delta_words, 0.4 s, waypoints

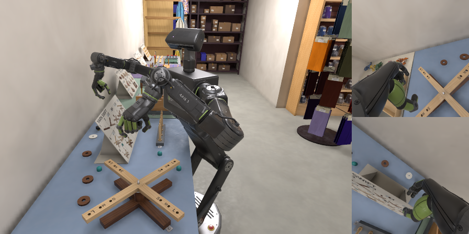R -427 463 1324, 57 82 -3, -82 57 2, 36, tips 15 21 124, 24 72 125, 6 72 125, -10 40 66, -21 39 60. L -142 396 713, 0 100 0, 83 0 56, 38, tips 15 -11 114, 15 -83 115, 6 -43 74, -10 -40 66, -21 -39 59. Base. Camera 772, 1 42 91, 100 -1 0

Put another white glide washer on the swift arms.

R down 14 away 8 tipaway 0 open 1t500500500i500500500m500500500r500500500l501500500 L near 1 close 1t500500500i500500500m500500499r500501500l501501499 B500500500
